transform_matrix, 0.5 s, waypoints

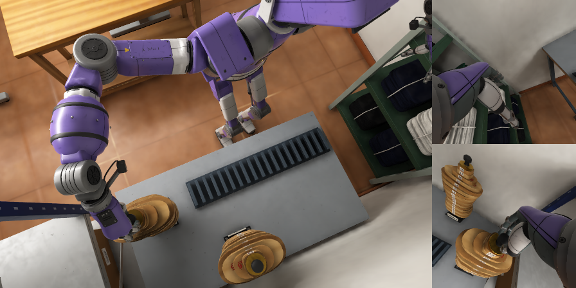R 276 -631 425, 0 0 -100, 98 -19 0, 21, tips 6 27 123, 26 61 125, 5 67 126, -10 43 56. L 366 429 322, 0 0 -100, -100 0 0, 96, tips 15 12 123, 21 -106 124, 4 -106 125, -13 -107 122. Base. Camera 383 -423 1187, -20 13 -97, 55 83 0
right matrix: 0.186 0.983 0.005 0.276 0.983 -0.186 0.003 -0.631 0.004 0.004 -1.000 0.425; gripper: 0.021; thumb: 0.006 0.027 0.123; index: 0.026 0.061 0.125; middle: 0.005 0.067 0.126; ring: -0.010 0.043 0.056
left matrix: -0.001 -1.000 0.000 0.366 -1.000 0.001 -0.002 0.429 0.002 0.000 -1.000 0.322; gripper: 0.096; thumb: 0.015 0.012 0.123; index: 0.021 -0.106 0.124; middle: 0.004 -0.106 0.125; ring: -0.013 -0.107 0.122
base: 0.000 0.000 0.000

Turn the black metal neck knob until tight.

right matrix: 0.128 0.992 0.000 0.275 0.992 -0.128 -0.003 -0.633 -0.003 0.001 -1.000 0.429; gripper: 0.034; thumb: 0.008 0.020 0.123; index: 0.026 0.070 0.125; middle: 0.005 0.074 0.125; ring: -0.010 0.042 0.058
left matrix: -0.001 -1.000 0.000 0.366 -1.000 0.001 -0.001 0.428 0.001 0.000 -1.000 0.323
